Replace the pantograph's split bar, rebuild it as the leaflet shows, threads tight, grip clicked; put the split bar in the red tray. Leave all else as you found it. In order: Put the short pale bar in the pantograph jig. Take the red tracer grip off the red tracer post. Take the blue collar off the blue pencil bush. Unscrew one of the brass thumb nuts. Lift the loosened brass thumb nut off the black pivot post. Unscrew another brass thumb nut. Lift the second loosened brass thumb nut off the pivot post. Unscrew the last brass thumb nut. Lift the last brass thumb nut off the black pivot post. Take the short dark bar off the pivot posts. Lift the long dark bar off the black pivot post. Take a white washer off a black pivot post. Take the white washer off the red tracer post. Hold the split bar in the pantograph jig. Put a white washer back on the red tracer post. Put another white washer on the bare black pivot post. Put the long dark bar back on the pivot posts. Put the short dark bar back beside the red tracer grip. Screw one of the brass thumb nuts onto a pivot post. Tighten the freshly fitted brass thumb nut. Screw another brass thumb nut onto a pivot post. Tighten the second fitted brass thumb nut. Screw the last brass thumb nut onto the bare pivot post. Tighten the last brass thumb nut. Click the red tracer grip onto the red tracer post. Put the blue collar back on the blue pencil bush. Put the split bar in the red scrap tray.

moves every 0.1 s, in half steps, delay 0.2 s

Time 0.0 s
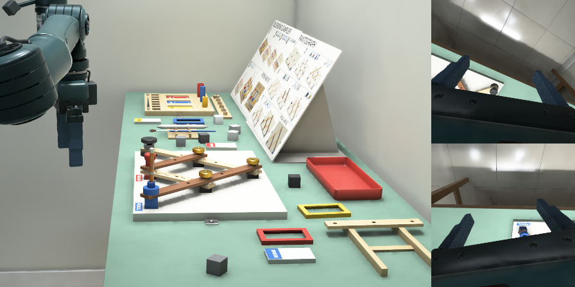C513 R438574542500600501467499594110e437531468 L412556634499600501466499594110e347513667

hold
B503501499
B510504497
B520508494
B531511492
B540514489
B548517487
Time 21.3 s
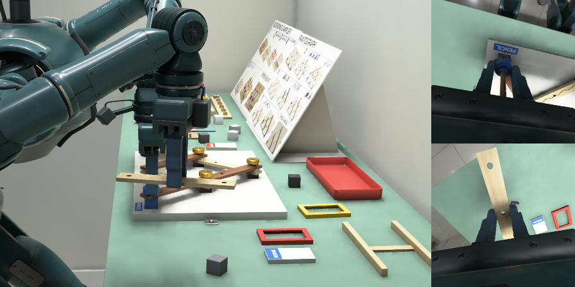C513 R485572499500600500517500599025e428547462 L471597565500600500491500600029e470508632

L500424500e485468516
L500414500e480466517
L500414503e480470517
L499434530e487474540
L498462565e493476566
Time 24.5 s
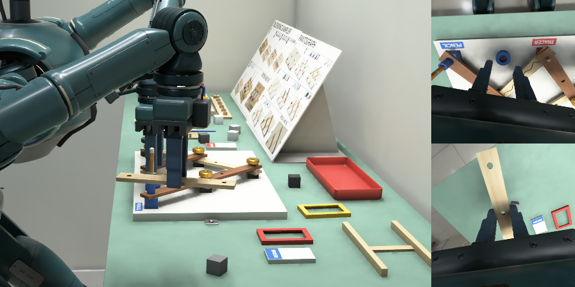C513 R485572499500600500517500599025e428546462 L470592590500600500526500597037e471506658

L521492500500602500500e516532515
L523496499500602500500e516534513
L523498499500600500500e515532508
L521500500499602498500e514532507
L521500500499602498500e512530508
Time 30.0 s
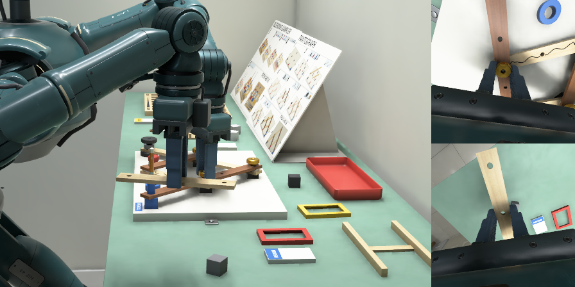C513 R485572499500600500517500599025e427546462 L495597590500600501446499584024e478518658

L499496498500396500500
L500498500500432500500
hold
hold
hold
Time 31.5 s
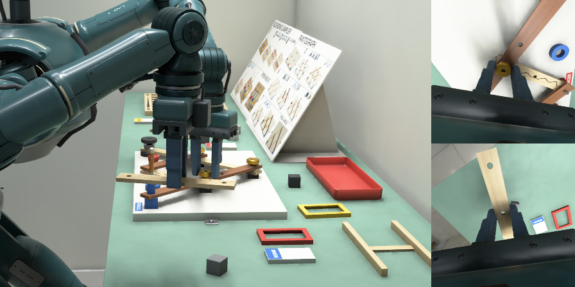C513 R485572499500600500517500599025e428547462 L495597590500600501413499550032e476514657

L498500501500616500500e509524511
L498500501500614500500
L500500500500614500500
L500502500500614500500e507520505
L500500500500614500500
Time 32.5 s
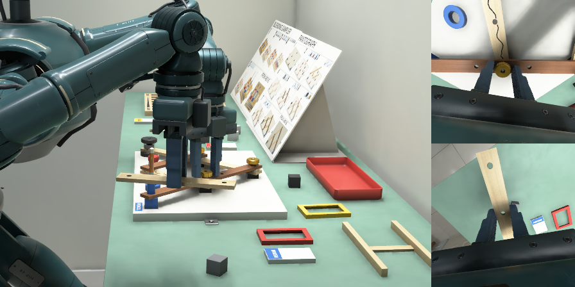C513 R485572499500600500517500599025e428547462 L495597590499600500589500545032e481527662

L500500500500614500500
L500502500500614500500e503512503
L500500500500614500500
L500500500500616500500
L500500500499614498500e503514503
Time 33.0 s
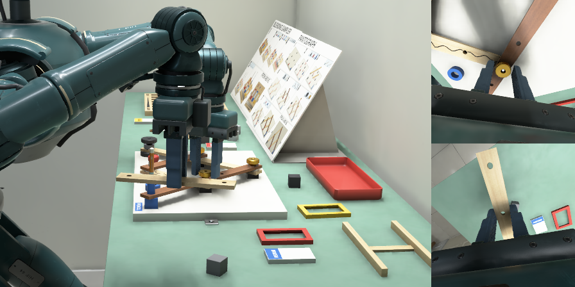C513 R485572499500600500517500599025e428546462 L495597590499600501583501444032e482532663

L500500500499614498500
L500500500500616500500e501510502
L500502500500616500500
L500500500500614500500
L500500500500614500500e501508502
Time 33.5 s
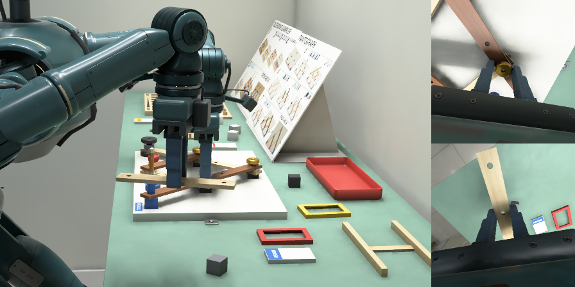C513 R485572499500600500517500599025e427546462 L495597590500600501489501401032e483536663

L500500500500606500500
L500500500500566500500
L500500500500526500500
hold
hold
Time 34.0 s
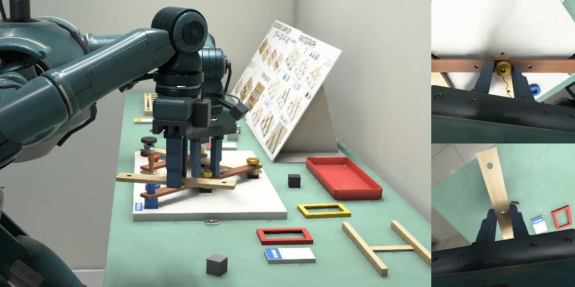C513 R485572499500600500517500599025e427546462 L495597590500600501414500449032e483538663

L500500500500452500488
L500500500500404500500e499490498
L500500500500386500500
L500500500500384500500e497482500
L500500500500384500500
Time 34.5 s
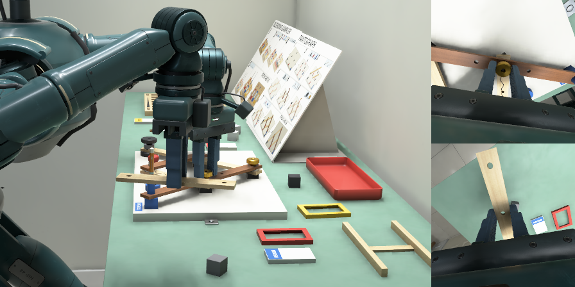C513 R485572499500600500517500599025e427546462 L495597590500600501435500424025e483538663

L500500500500386500500
L500500500500386500500e499490496
L501500502502384499500
L501500502502384499500e498484494
L501500502500384500500
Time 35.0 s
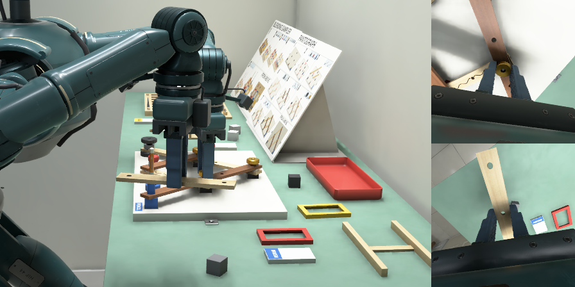C513 R485572499500600500517500599025e427546462 L495597590500600500536500407024e482534663

L501500502500386500500e496482495
L500500500500386500500
L500500500501384502500e496480493
L500500500501386502500
L500500500502386499500
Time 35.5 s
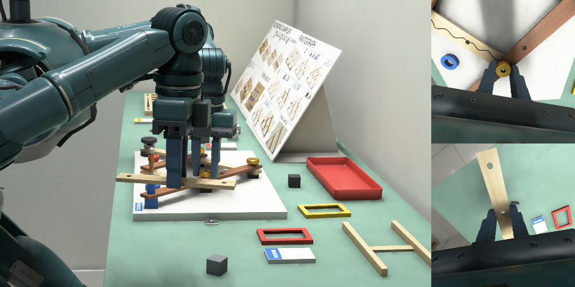C513 R485572499500600500517500599025e428547462 L495597590500600500599500488024e482530662

L500500500502386499500e493478495
L501500502500386500500
L500500500500384500500e493476495
L498500501500386500500
L498500501500386500500e491472492
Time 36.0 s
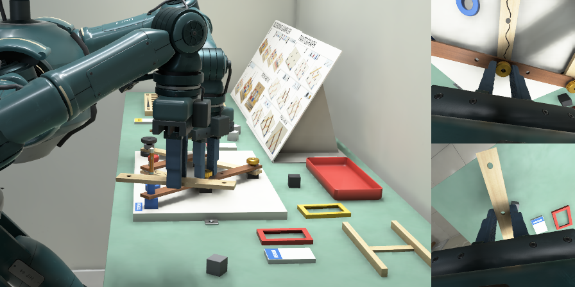C513 R485572499500600500517500599025e428547462 L495597590499600501558500581024e480525661

L500500500500384500500
L500500500501386502500
L500500500500386500500e490474488
L500500500500384500500
L500500500500386500500
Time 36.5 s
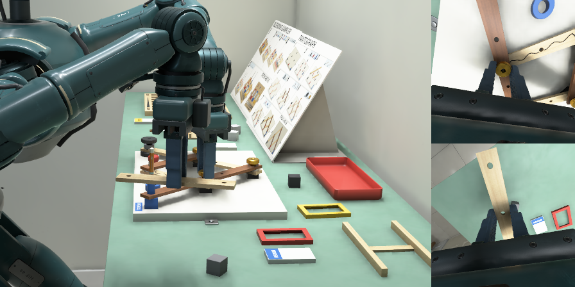C513 R485572499500600500517500599025e427546462 L495597590499600500457499590024e478519659

L500500500500392500500e487470482
L500500500502434499500
L500500500502476499500
hold
hold
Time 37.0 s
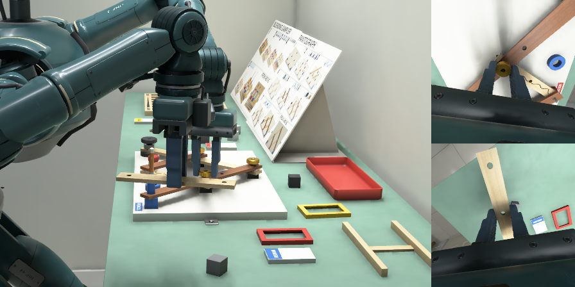C513 R485572499500600500517500599025e427546462 L495597590500600501402500519024e475511655

hold
hold
L500502500
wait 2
L500502500500548500510
L500502500500596500507
L500502500501612502500e513530512
L500500500501614502500
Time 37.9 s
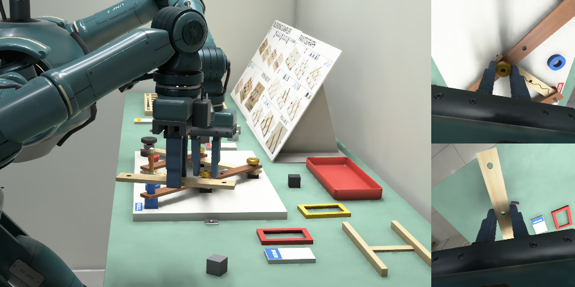C513 R485572499500600500517500599025e427546462 L495597590500600501405500531027e476513656

L500500500500614500500e509524511
L501500502500614500500
L500500500500614500500
L500500500500614500500e508522509
L500502500500616500500
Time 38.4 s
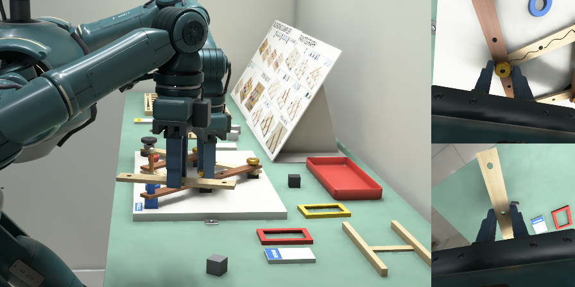C513 R485572499500600500517500599025e427546462 L495597590500600501482499598031e479520659

L500500500500616500500e505518503
L500500500500616500500
L500500500500614500500
L500500500500614500500e504516505
L500500500500614500500
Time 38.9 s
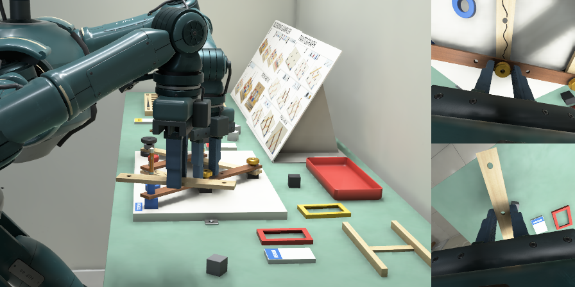C513 R485572499500600500517500599025e427546462 L495597590500600501578500563031e481526662

L500500500500614500500
L500502500500614500500e504518502
L500500500500616500500
L500500500500616500500e501508502
L500500500500614500500
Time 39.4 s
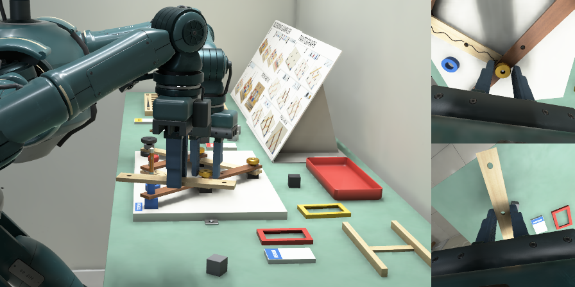C513 R485572499500600500517500599025e428546462 L495597590500600500592501462031e482532663

L500500500500614500500
L500500500500616500500e503514503
L500500500499616498500
L500500500499614498500
L500502500500614500500e501510502
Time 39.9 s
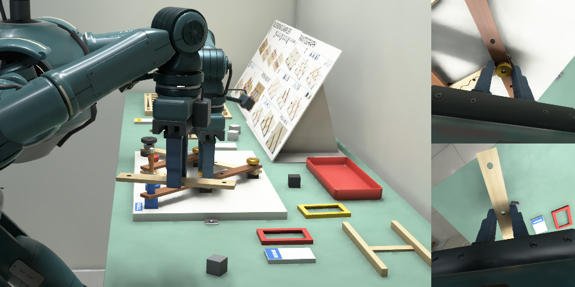C513 R485572499500600500517500599025e428546462 L495597590499600501510501400031e483535663

L500500500500616500500
L500500500500608500500
L500500500500566500500
L500500500500524500500
hold
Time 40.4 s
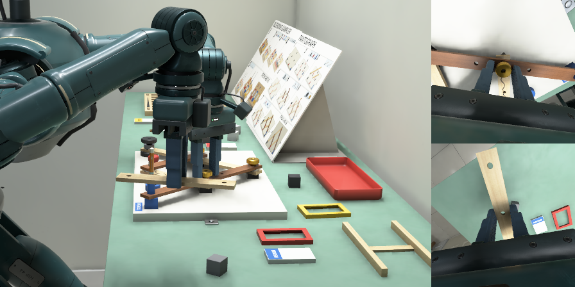C513 R485572499500600500517500599025e427546462 L495597590500600501418500443031e483539663

hold
L500500500500450500489e499488498
L500500500500404500500
L500498500500388500500
L500500500500386500500e497484500
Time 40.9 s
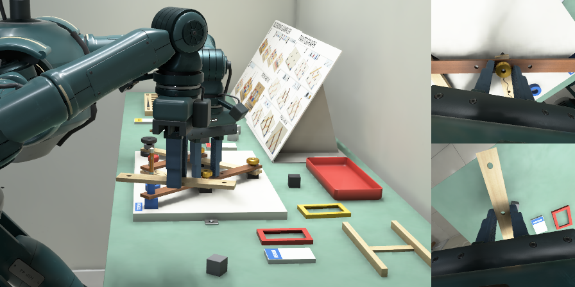C513 R485572499500600500517500599025e427546462 L495597590500600501420500440031e483538663

L500500500500386500500
L500500500500384500495
L501500502500384500500e499490498
L501500502500384500500
L501500502503386500500e497484497
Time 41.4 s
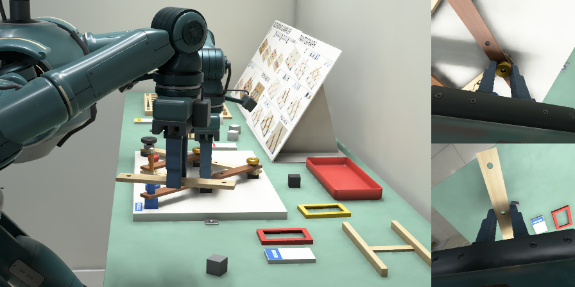C513 R485572499500600500517500599025e427547462 L495597590500600500514500401024e483535663

L501500502503386500500
L501500502500384500500e496480495
L501500502500384500500
L501500502502386499500
L500500500502384499500e496482495
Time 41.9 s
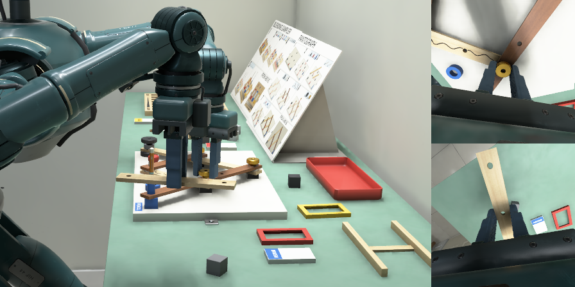C513 R485572499500600500517500599025e427546462 L495597590499600500594501466024e482531663

L500500500502384499500
L500500500500384500500e494474492
L501500502500386500500
L498500501500386500500
L498500501500386500500e494478492
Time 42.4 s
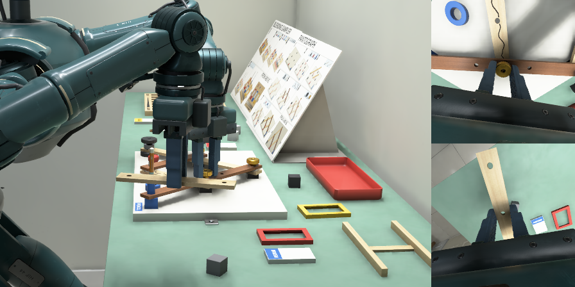C513 R485572499500600500517500599025e428546462 L495597590500600501575500567024e481526661

L498500501500386500500
L500500500501386502500
L500500500501386502500e491474487
L500500500500386500500
L500498500502384499500
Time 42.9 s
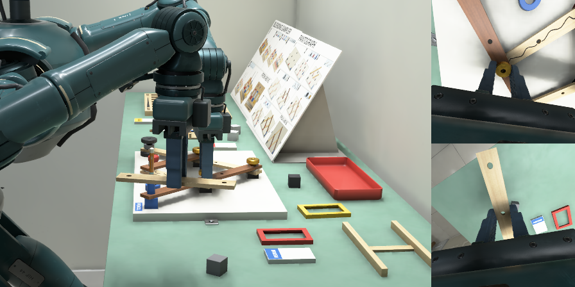C513 R485572499500600500517500599025e427546462 L495597590500600500477500597024e479521660

L500498500500384500500e487470485
L500498500500392500500
L500498500500432500500
hold
L500500500500496500500
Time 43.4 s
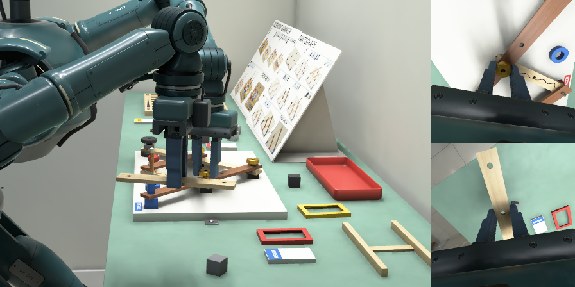C513 R485572499500600500517500599025e427546462 L495597590500600500404500528024e476513656

hold
hold
L500500500500548500510e504508505
L500500500500596500507
L500498500500614500500
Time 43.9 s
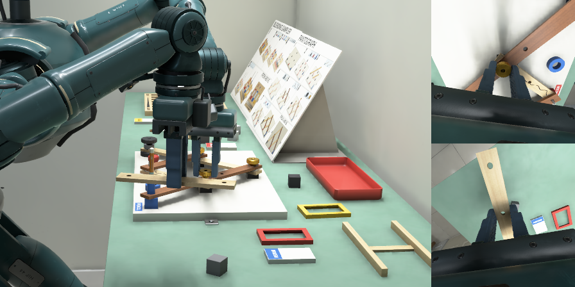C513 R485572499500600500517500599025e427546462 L495597590500600500402500517024e476513656

L500500500500614500500e512528511
L500500500500616500500
L500500500500614500500
L500502500500614500500e508522506
L500502500500614500500
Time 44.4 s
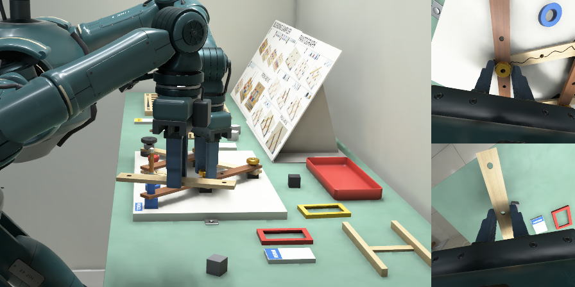C513 R485572499500600500517500599025e427546462 L495596590500600500461500592031e479519659

L500500500500616500500
L500500500500616500500e505520503
L500500500500614500500
L500500500502614499500
L500500500500614500500e504516505
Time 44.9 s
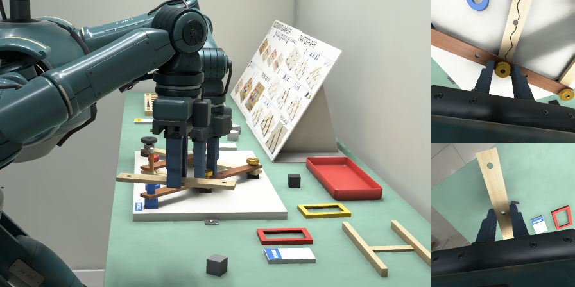C513 R485572499500600500517500599025e427546462 L495597590499600500563500578031e481526661

L500500500500616500500
L500500500500616500500
L500500500500614500500e503514503
L500500500500616500500
L500500500500616500500e503512503
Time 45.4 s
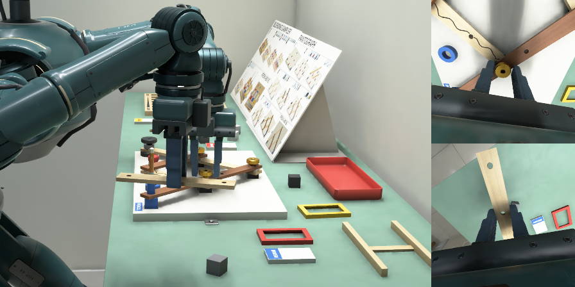C513 R485572499500600500517500599025e428546462 L495597590500600501598501482031e482531662

L500502500500614500500
L500500500500616500500
L500500500500614500500e501510502
L500500500500616500500
L498500501500616500500
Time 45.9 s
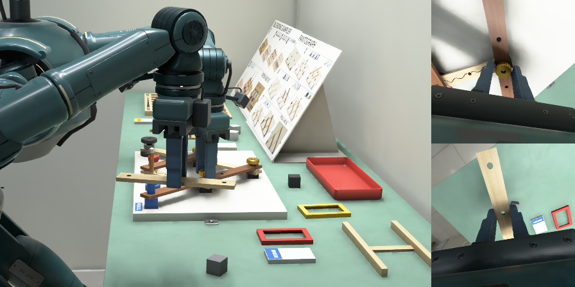C513 R485572499500600500517500599025e427546462 L495597590500600501530501405031e483535663

L498500501498614501500e501510502
L500500500498614501500
L502500499500608500500
L500500500500568500500e500500500
L500500500
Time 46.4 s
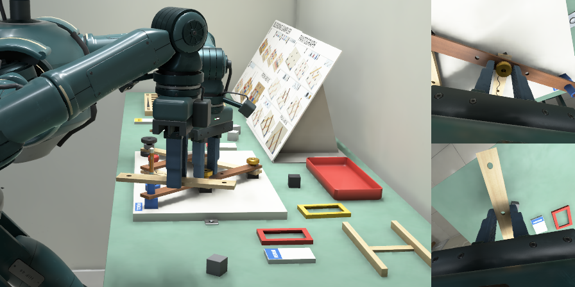C513 R485572499500600500517500599025e427546462 L495596590499600501430500428031e483538663

hold
hold
L500500500500452500489
L500500500500404500500
L500500500500388500500e498490501
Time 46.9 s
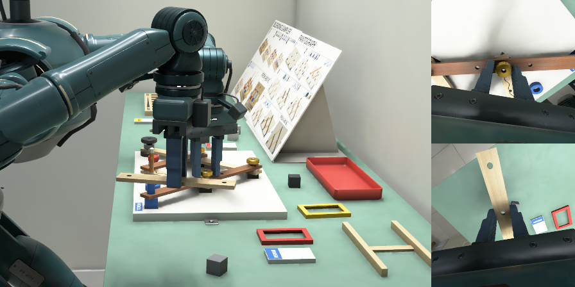C513 R485572499500600500517500599025e428546462 L495597590499600501412500452031e483538663

L500500500502386499500
L500500500502384499500
L500500500500386500500e497484500
L500500500500386500500
L500500500500386500495
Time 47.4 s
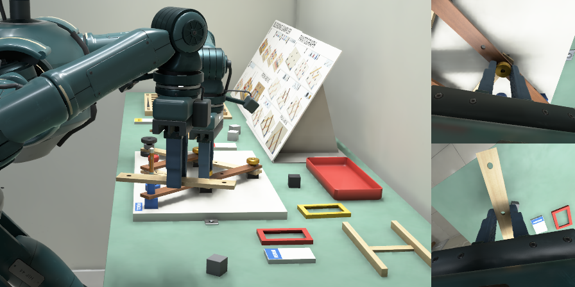C513 R485572499500600500517500599025e427546462 L495597590500600501493501400025e483536663

L501500502502386499500e497486500
L501500502502386499500
L500500500500386500500e497484497
L500500500500384500500
L500500500500384500500e496482495
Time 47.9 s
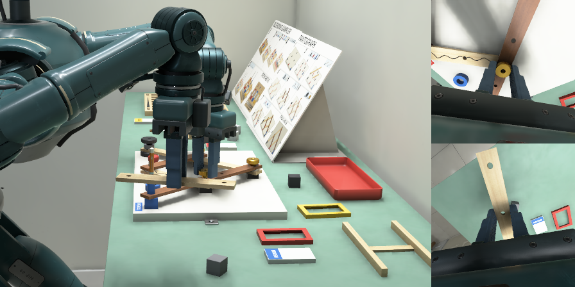C513 R485572499500600500517500599025e427546462 L495596590500600501584501446024e482532663

L501500502500384500500
L501500502502386499500
L501500502502386499500e495478494
L501500502500384500500
L501500502500384500500e494476492
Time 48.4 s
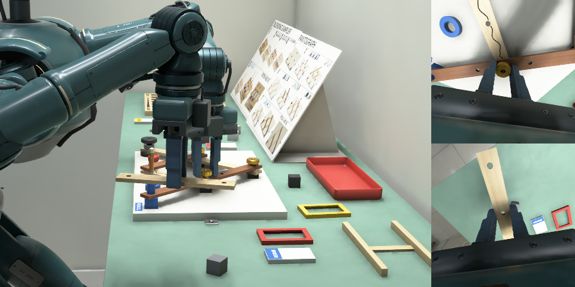C513 R485572499500600500517500599025e427546462 L495596590499600500587500549024e481528662

L501500502502384499500
L500500500503386500500
L501500502500386500500e492476491
L500502500500384500500
L500502500502384499500e490472488
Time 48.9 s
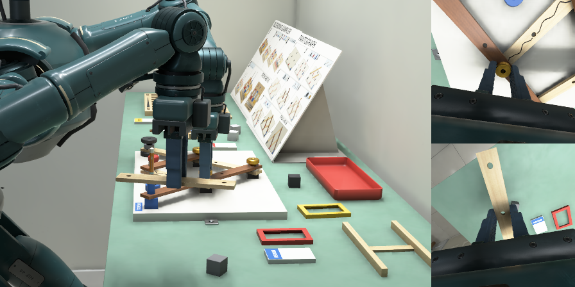C513 R485572499500600500517500599025e427546462 L495596590499600501499499600024e480523660

L500500500500384500500
L500502500500384500500e488472486
L500502500500394500500
L500502500500432500500
L500502500500476500500
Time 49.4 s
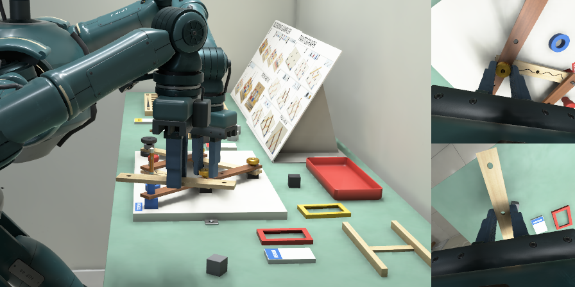C513 R485572499500600500517500599025e427546462 L495596590500600500411499546024e477515657

hold
hold
L500502500500550500510e504510505
L500502500500600500507
L500500500500618500500e512528514
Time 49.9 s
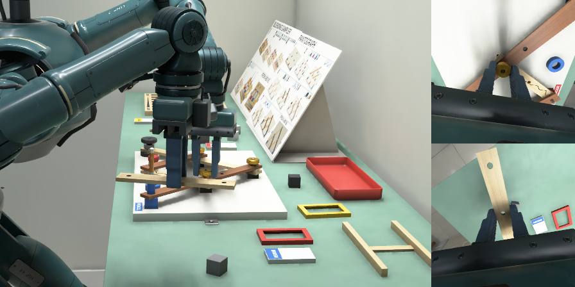C513 R485572499500600500517500599025e427546462 L495596590500600501401500517024e476513656

L500498500500618500500
L500500500500618500500e510526512
L500500500500618500500
L500500500500620500500e508522506
L500500500500620500500
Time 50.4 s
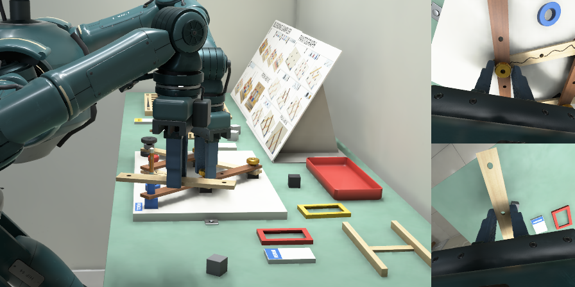C513 R485572499500600500517500599025e428547462 L495597590500600501463499593031e479520660

L500500500500618500500
L500500500500618500500e507522505
L500500500500618500500
L500500500500618500500e504516502
L501502502500620500500
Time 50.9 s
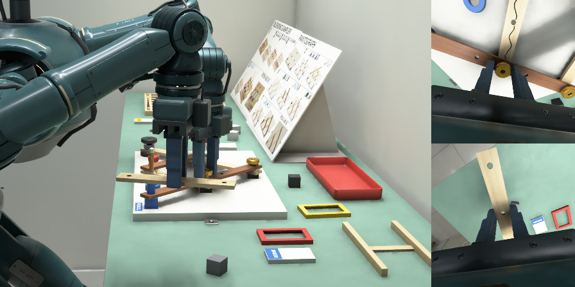C513 R485572499500600500517500599025e427546462 L495596590500600500567500574031e481527662

L500500500500618500500
L500500500500618500500e503512500
L500500500500618500500
L500500500500618500500
L500502500500618500500e503514503
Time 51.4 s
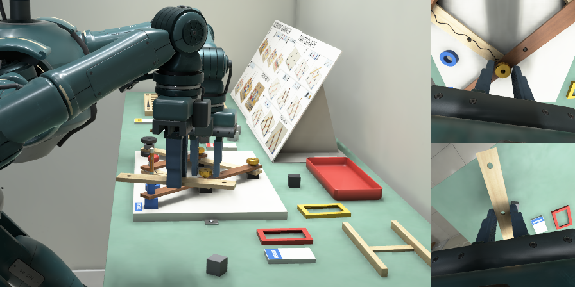C513 R485572499500600500517500599025e427546462 L495596590499600501596501473031e482531663

L500500500499618498500
L499500498499618498500
L500500500500618500500e501510502
L500500500500618500500
L500500500500618500500
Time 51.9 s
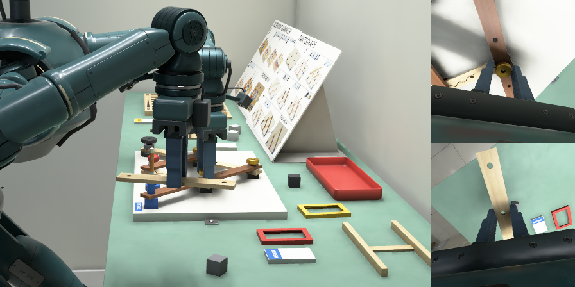C513 R485572499500600500517500599025e427546462 L495596590500600500519500402031e483536663

L500502500500612500500e501510502
L500500500500570500500
L500500500500526500500
L500500500
hold
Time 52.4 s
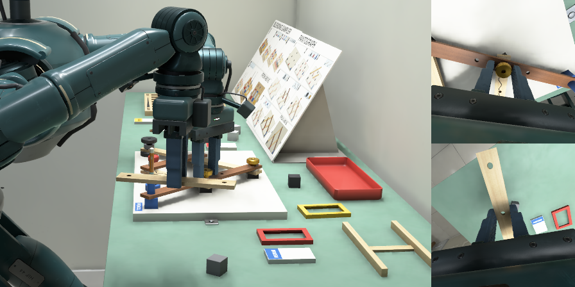C513 R485572499500600500517500599025e427546462 L495597590500600501431500428031e483538663

L500500500500492500489
L500500500500450500500
L500500500500408500500e499490498
L500500500500388500500
L500498500500384500500
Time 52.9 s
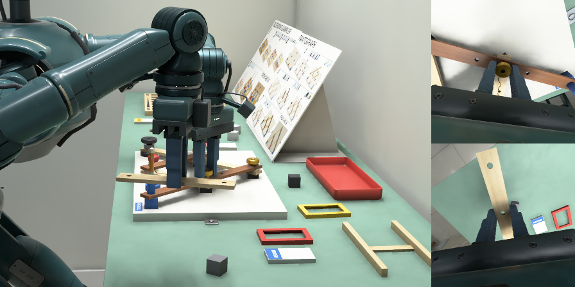C513 R485572499500600500517500599025e427546462 L495597590500600501441500419025e483538663

L500498500500384500495e497482497
L501498502502382499500
L501498502502382499500
L501498502500384500500e497486497
L500498500500384500500
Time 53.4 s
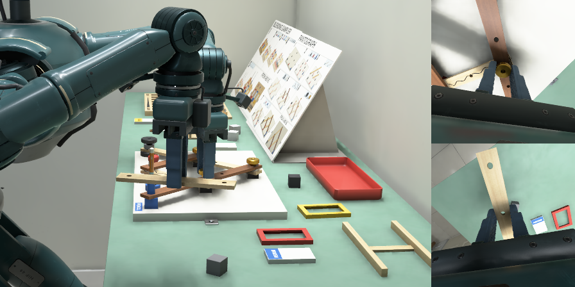C513 R485572499500600500517500599025e428546462 L495597590500600501543501410024e482534663

L500498500502384499500
L500498500502382499500e496480495
L501498502500384500500
L501498502500382500500e495476497
L501498502500382500500
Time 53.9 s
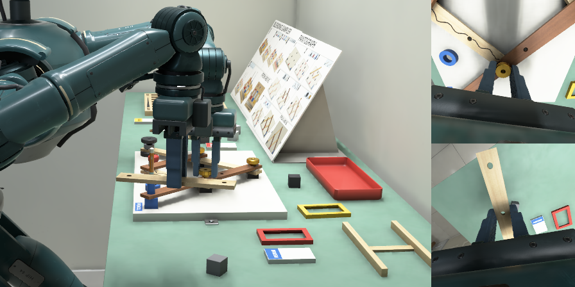C513 R485572499500600500517500599025e428547462 L495597590500600501600500496024e482531662

L500498500502384499500
L500498500502384499500e494476492
L501498502500384500500
L501496502500382500500
L501496502500384500500e491472492
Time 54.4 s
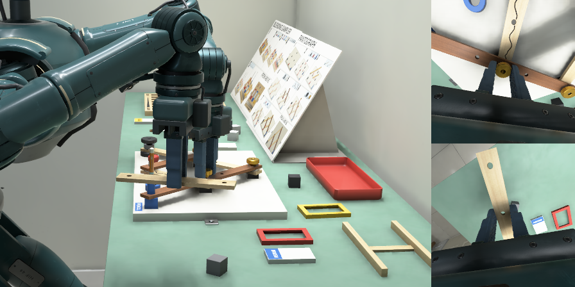C513 R485572499500600500517500599025e428546462 L495596590500600501549499587024e480525661

L500498500502382499500
L500498500502384499500
L500496500500384500500e490470488
L500496500500384500500
L500496500500392500500
